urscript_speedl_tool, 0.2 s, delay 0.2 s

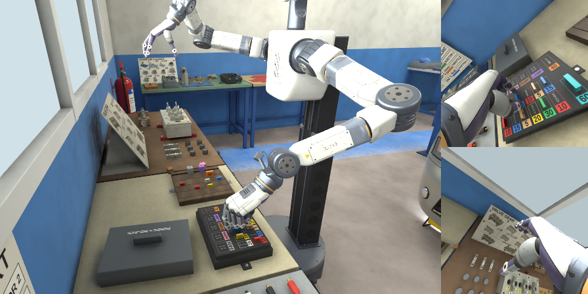R -241 91 1171, 0 100 0, -98 0 -19, 96, tips 15 -12 123, 21 106 124, 4 106 125, -13 107 122, -28 104 102. L 45 498 604, -6 100 -3, 95 7 31, 8, tips 15 -33 123, 15 -67 126, 7 -45 62, -10 -43 56, -22 -42 51. Base. Camera 1352, 0 39 92, 100 0 0

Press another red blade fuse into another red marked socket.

speedl(in_tool([0.000, 0.000, 0.000, 0.00, 0.00, 0.00]), a=5) # right
rq_move(0) # right
set_thumb([0.000, 0.000, 0.000]) # right
set_index([0.000, 0.000, 0.000]) # right
set_middle([0.000, 0.000, 0.000]) # right
set_ring([0.000, 0.000, 0.000]) # right
set_little([0.000, 0.000, 0.000]) # right
speedl(in_tool([0.085, -0.019, -0.090, -0.05, 0.00, 0.00]), a=5) # left
rq_move(222) # left
set_thumb([-0.001, 0.011, 0.006]) # left
set_index([0.000, -0.008, 0.000]) # left
set_middle([0.000, 0.005, 0.030]) # left
set_ring([0.001, 0.001, 0.016]) # left
set_little([-0.003, -0.004, 0.011]) # left
set_base([0.000, 0.000, 0.00])
